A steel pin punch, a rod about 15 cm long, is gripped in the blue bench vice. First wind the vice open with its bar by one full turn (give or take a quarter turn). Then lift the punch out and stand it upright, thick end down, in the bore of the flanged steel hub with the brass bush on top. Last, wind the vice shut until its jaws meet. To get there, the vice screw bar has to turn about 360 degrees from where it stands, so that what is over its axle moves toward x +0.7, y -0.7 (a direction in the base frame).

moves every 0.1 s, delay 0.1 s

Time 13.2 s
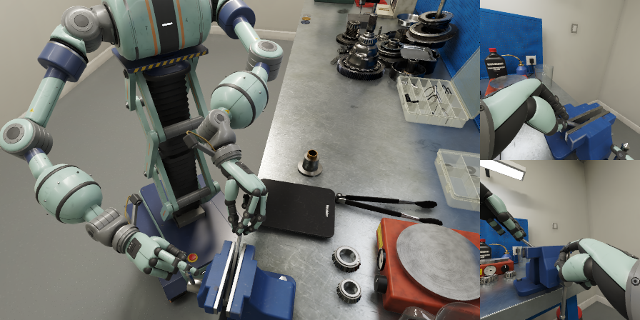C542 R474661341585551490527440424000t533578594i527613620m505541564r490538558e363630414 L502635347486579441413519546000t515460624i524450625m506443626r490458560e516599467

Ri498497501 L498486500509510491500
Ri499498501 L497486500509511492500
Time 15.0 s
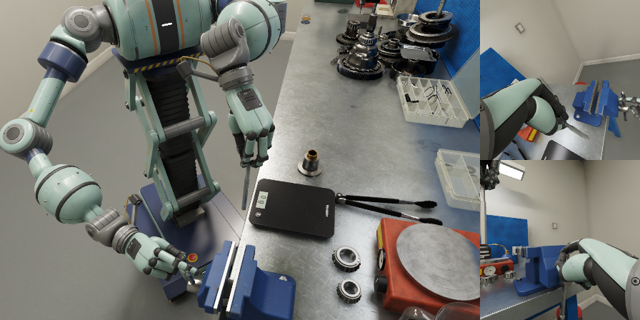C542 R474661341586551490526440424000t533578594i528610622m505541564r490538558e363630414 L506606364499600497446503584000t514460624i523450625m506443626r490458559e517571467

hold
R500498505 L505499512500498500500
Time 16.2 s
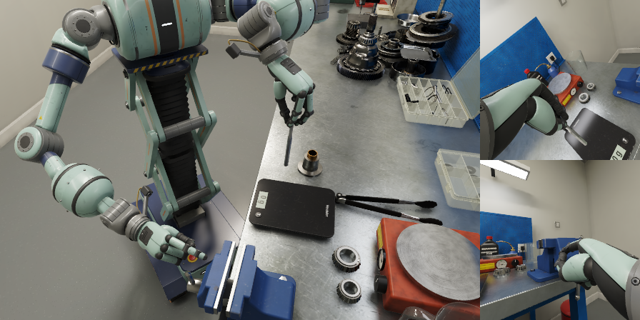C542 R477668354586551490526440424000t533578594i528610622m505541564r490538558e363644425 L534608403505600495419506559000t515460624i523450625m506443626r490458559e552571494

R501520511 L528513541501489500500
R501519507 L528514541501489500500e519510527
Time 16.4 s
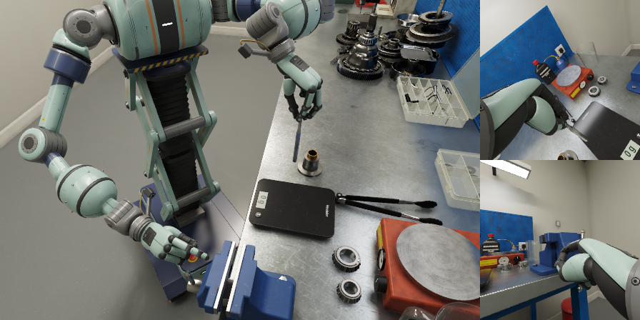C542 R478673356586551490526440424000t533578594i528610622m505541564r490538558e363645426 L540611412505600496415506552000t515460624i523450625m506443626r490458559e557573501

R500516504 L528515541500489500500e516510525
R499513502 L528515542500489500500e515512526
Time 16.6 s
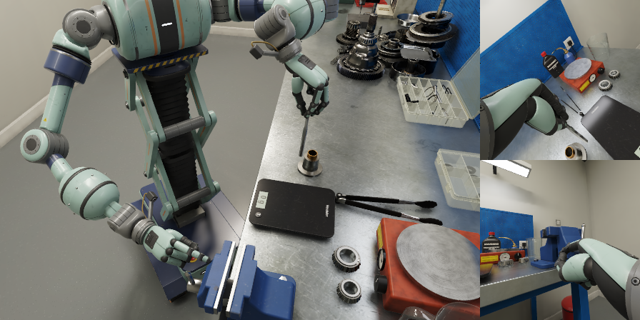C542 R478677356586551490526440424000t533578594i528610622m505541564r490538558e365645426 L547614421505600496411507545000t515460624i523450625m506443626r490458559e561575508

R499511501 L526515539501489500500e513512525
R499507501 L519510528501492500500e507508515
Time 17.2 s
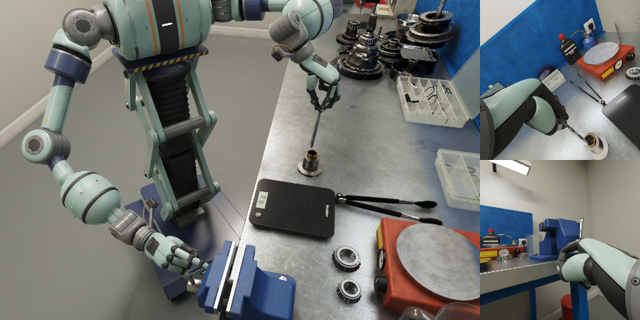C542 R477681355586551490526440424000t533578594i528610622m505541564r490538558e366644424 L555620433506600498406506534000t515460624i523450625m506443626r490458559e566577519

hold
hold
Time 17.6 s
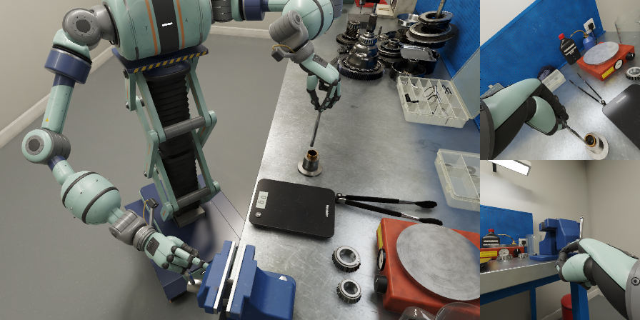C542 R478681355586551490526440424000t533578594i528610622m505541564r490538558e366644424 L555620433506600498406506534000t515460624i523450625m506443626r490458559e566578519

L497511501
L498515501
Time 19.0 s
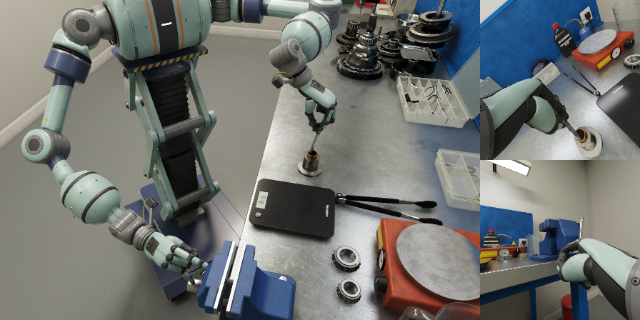C542 R477681356586551490526440424000t533578594i528610622m505541564r490538558e366644424 L556636432504600499406504533000t516458624i524449625m505455618r490457558e566585517

L498508502
L499503502
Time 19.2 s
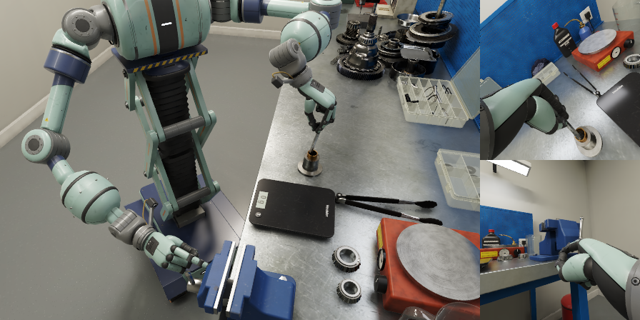C542 R477681356586551490526440424000t533578594i528610622m505541564r490538558e366645424 L556636432504600500406504533000t516458624i524449625m505454618r490457558e566585517

L499499502
L499497502
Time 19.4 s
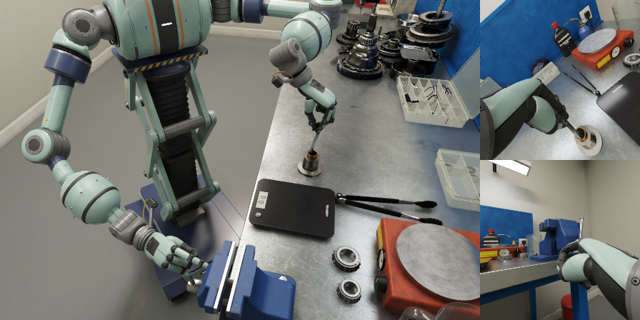C542 R478681355586551490526440424000t533578594i528610622m505541564r490538558e366645424 L556636432503600500406503533000t516458624i524449625m505452620r490457558e566585517

L499495501
hold
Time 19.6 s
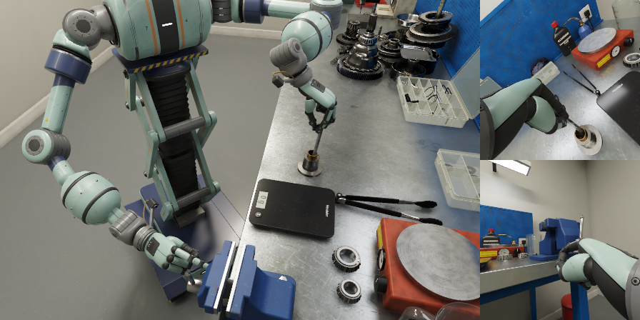C542 R478681355586551490526440424000t533578594i528610622m505541564r490538558e366645424 L556635432503600500406503533000t515457624i524449625m506448623r490457558e566585517

hold
Lt500499499i499502499m500498501
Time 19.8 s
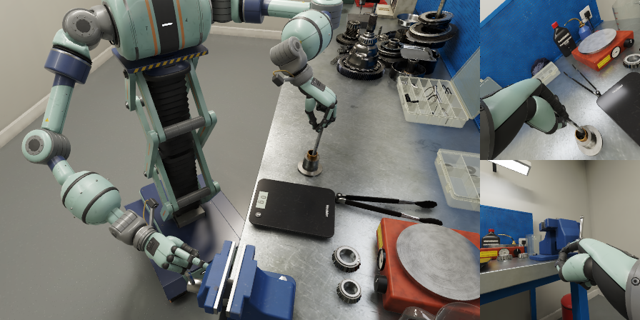C542 R477681355586551490526440424000t533578594i528610622m505541564r490538558e366645424 L556635432503600500406503533000t515457623i524449625m506448623r490457558e566584517

Lr500501501
Lt500499500r500501502
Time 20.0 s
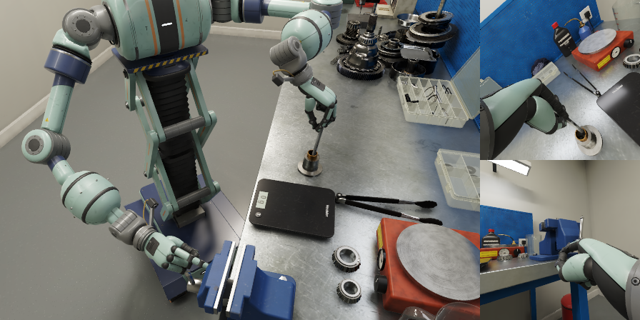C542 R478681355586551490526440424000t533578594i528610622m505541564r490538558e366644424 L556635432503600500406503533000t515458623i523449625m506447624r490458558e566584517

L499497502
L499496503
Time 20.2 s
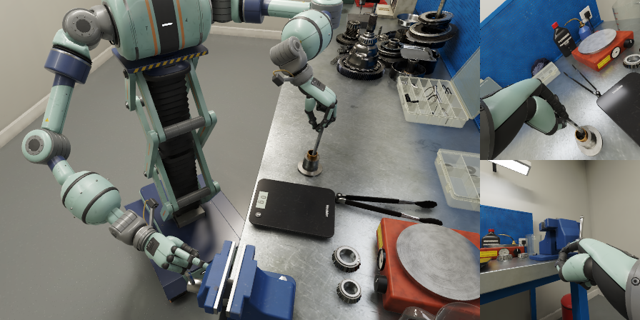C542 R478681355586551490526440424000t533578594i528610622m505541564r490538558e366644424 L556634432503600500406503533000t515458624i523449625m506446624r490458559e566584517

L498497504r500500501
L498498505
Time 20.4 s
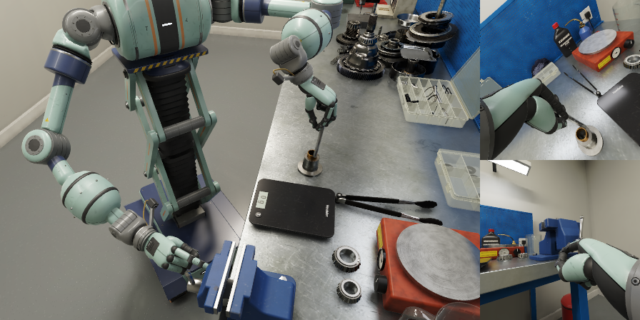C542 R477681355586551490526440424000t533578594i528610622m505541564r490538558e366644424 L555634433503600500406503533000t515458624i523449625m506445625r490458560e566584518

L498499506
L498499505
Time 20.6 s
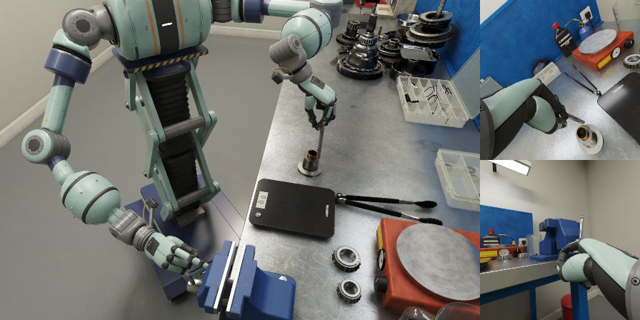C542 R478681355586551490526440424000t533578594i528610622m505541564r490538558e366644424 L555634434503600500406503534000t515458624i523449625m506445625r490458560e566584518

hold
L499499502
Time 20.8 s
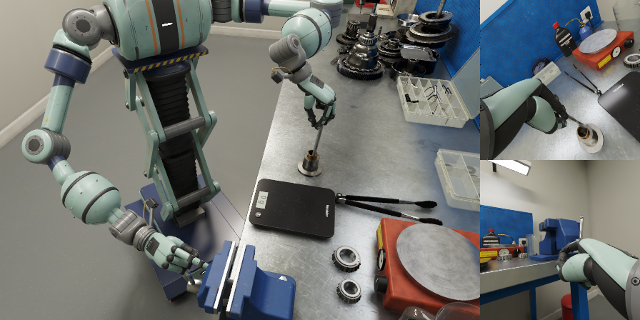C542 R478681355586551490526440424000t533578594i528610622m505541564r490538558e366644424 L555634434503600500406503534000t515458624i523449625m506445625r490458560e566584519

hold
hold
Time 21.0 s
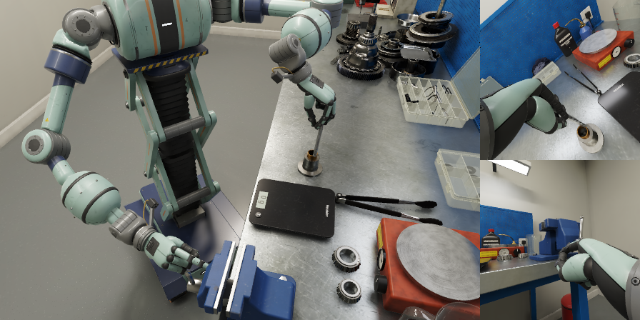C542 R478681355586551490526440424000t533578594i528610622m505541564r490538558e366644424 L555634434503600500406503533000t515458624i523449625m506445625r490458560e566584519

hold
L498498501
L498497501501500499500
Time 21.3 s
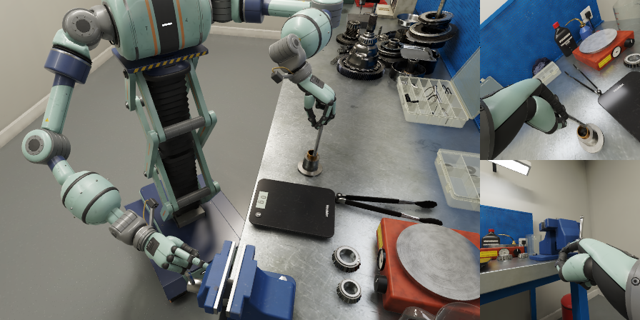C542 R478681355586551490526440424000t533578594i528610622m505541564r490538558e366644424 L555634434503600500406503533000t515458624i523449625m506445625r490458560e566584519

L497497501503500499500t501498499
L496498502504500498500
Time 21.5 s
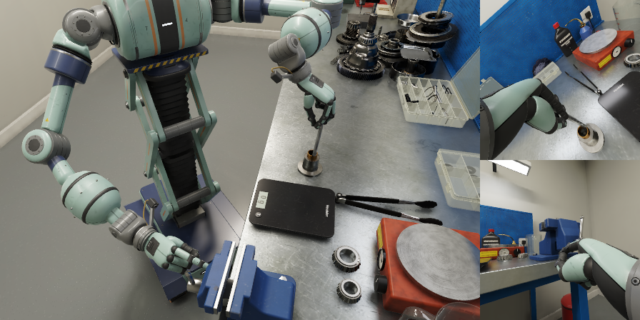C542 R478681355586551490526440424000t533578594i528610622m505541564r490538558e366644424 L555633434504600502406503533000t515458624i523449625m506445625r490458560e566584518

L496498502504500498500
L496498501505500498500
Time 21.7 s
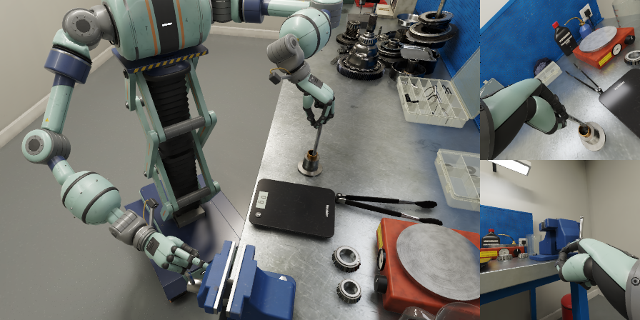C542 R478681355586551490526440424000t533578594i528610622m505541564r490538558e366644424 L554633434506600505406504534000t515458623i523449625m506445625r490458560e565583516

L496498501505500498500
L496498502504500498500
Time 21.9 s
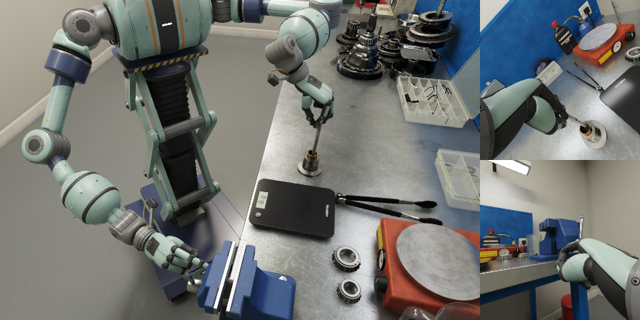C542 R478681355586551490526440424000t533578594i528610622m505541564r490538558e366645424 L554633435507599509406504534000t515458623i523449625m506445625r490458560e564583514

L496499502503500498500
hold
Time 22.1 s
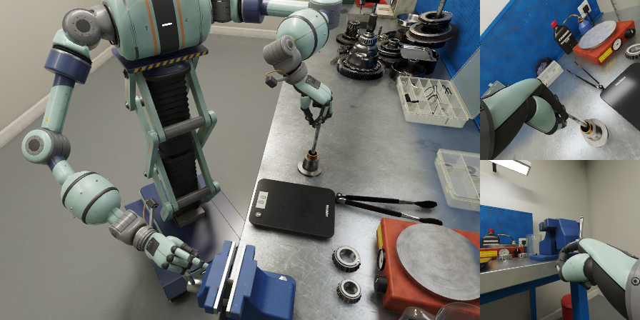C542 R478681355586551490526440424000t533578594i528610622m505541564r490538558e366645424 L553633435509599511406504534000t515458623i523449625m506445625r490458560e564582513

hold
L499499501
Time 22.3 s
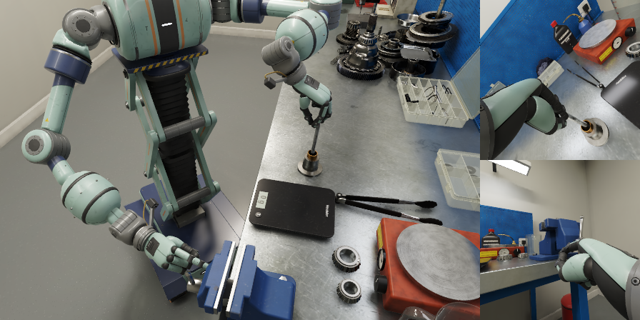C542 R478681355586551490526440424000t533578594i528610622m505541564r490538558e366645424 L553633435509599512406504534000t515458623i523449625m506445625r490458560e564582512

hold
hold
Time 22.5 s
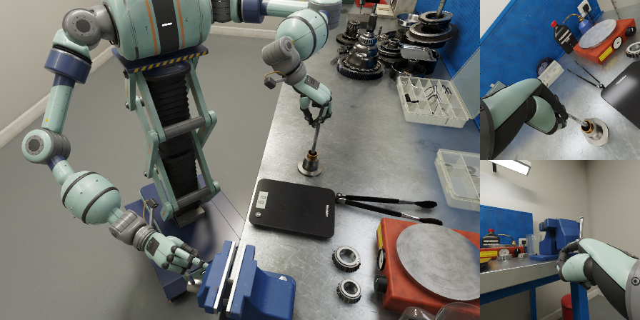C542 R478681355586551490526440424000t533578594i528610622m505541564r490538558e366644424 L553633435509599512406504534000t515458623i523449625m506445625r490458560e564582512

hold
L499501502
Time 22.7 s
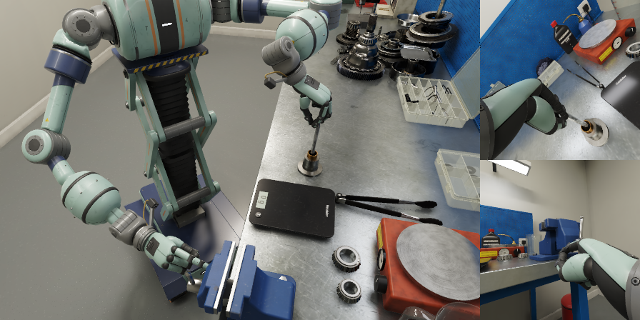C542 R478681355586551490526440424000t533578594i528610622m505541564r490538558e366644424 L553633435509599512406504534000t515458623i523449625m506445625r490458560e564582512

L499504503
L500509503
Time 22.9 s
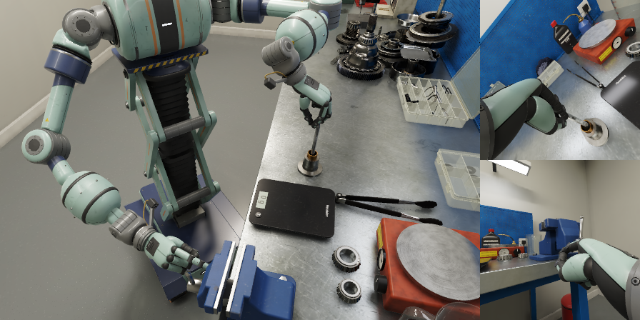C542 R478681355586551490526440424000t533578594i528610622m505541564r490538558e366644424 L553634435509599512406504534000t515458623i523449625m506445625r490458560e564583513

L500514502e497506493
L500518502
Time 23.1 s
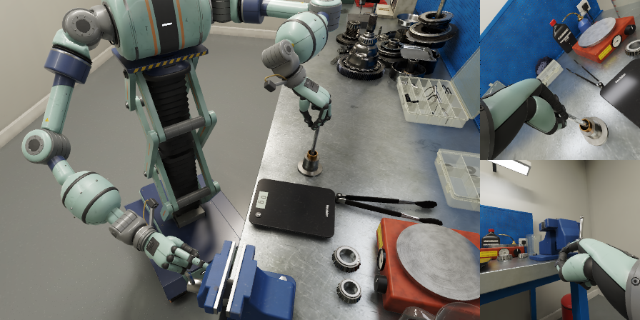C542 R478681355586551490526440424000t533578594i528610622m505541564r490538558e366645424 L553637435509599512406504534000t515458623i523449625m506445625r490458560e564584513

L499519502
L499520502
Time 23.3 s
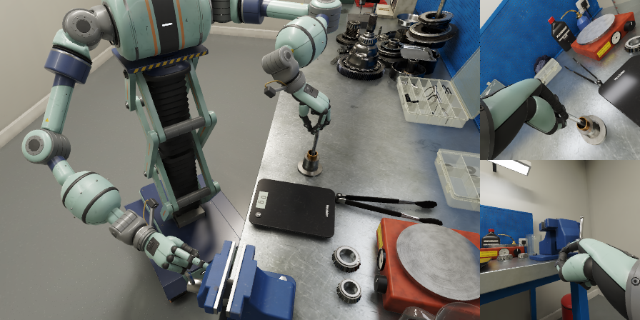C542 R478681355586551490526440424000t533578594i528610622m505541564r490538558e366645424 L553642435509599512406504534000t515458623i523449625m506445625r490458560e564586513

L499519501
L499516501
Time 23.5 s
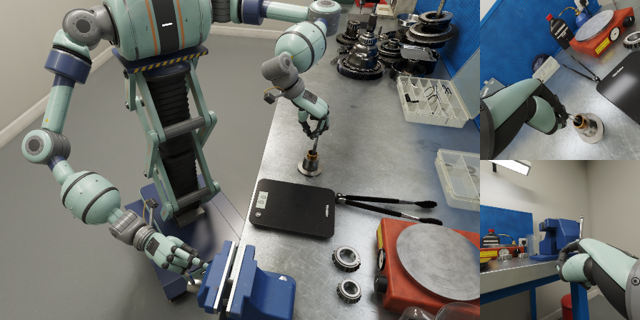C542 R478681355586551490526440424000t533578594i528610622m505541564r490538558e366645424 L553646435509599512406504534000t515458623i523449625m506445625r490458560e564588512

L499513501
L499508501
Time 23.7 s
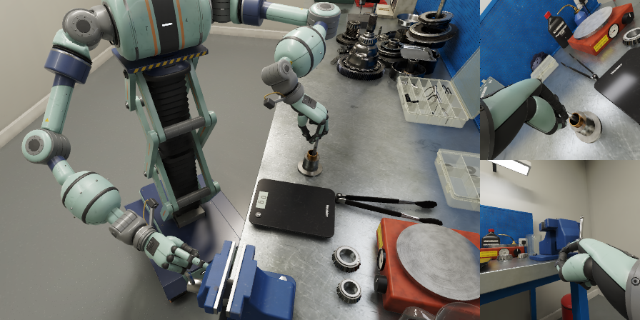C542 R478681355586551490526440424000t533578594i528610622m505541564r490538558e366645424 L553649435509599512406504534000t515458623i523449625m506445625r490458560e564590512

L499504501
hold
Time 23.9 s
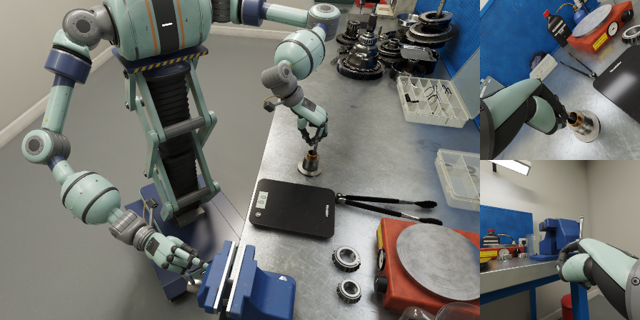C542 R478681355586551490526440424000t533578594i528610622m505541564r490538558e366645424 L553650435509599512406504534000t515458623i523449625m506445625r490458560e564590512

L499500502
hold
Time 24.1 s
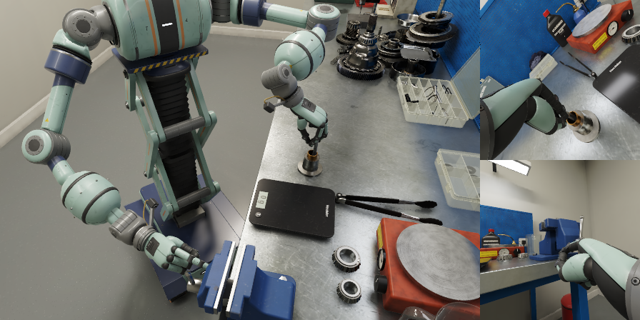C542 R478681355586551490526440424000t533578594i528610622m505541564r490538558e366645424 L553650435509599512406504534000t515458623i523449625m506445625r490458560e564590512

hold
L499499501
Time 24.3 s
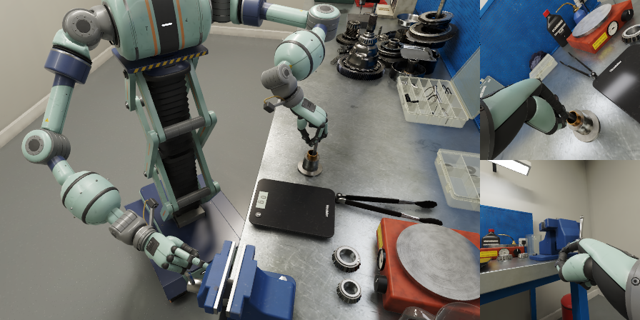C542 R478681355586551490526440424000t533578594i528610622m505541564r490538558e366645424 L553650435509599512406504534000t515458623i523449625m506445625r490458560e564590512

hold
Lm499498500
